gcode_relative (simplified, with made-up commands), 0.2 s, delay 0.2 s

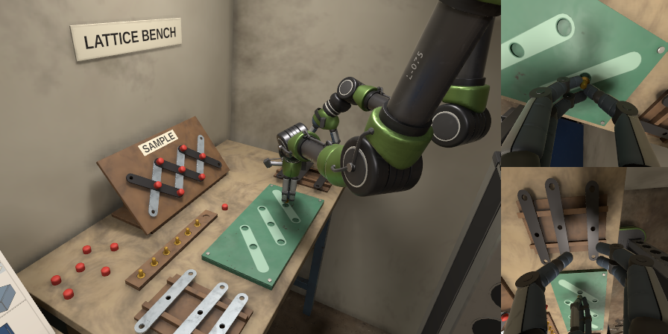R 371 -371 118, -1 0 -100, -100 -2 1, 34, tips 0 -26 145, 12 25 146, -12 25 146. L 398 -149 40, -1 0 -100, 31 -95 0, 0, tips 0 7 145, 12 -11 147, -12 -3 144. Base. Camera 119 702 613, 39 -79 -47, -88 -46 5

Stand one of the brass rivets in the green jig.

T1 G91 G1 X0.0 Y0.0 Z0.0 A0.0 B0.0 C0.0 S34.3
